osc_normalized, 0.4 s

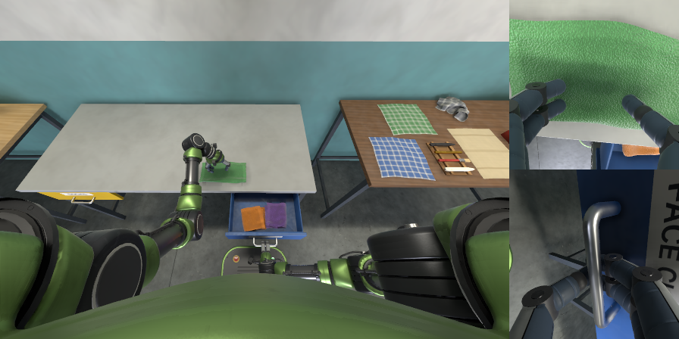R 206 -54 679, 77 0 -64, 64 0 77, 0, tips 0 -1 143, 12 0 144, -12 0 144. L 567 194 850, 0 0 -100, 3 -100 0, 59, tips 0 39 146, 12 -38 147, -12 -38 146. Base. Head 0 60. Camera 101 0 1657, 50 0 -87, 0 -100 0

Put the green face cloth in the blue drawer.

[0.000, 0.000, 0.000, 0.000, 0.000, 0.000, 1.00, 0.000, 0.000, 0.000, 0.000, 0.000, 0.000, 0.000, 0.000, 0.000, 0.003, -0.008, -0.116, 0.000, 0.000, 0.000, 0.06, 0.000, 0.000, 0.000, 0.000, 0.000, 0.000, 0.000, 0.000, 0.000, 0.000, 0.000, 0.000, 0.000, 0.000]
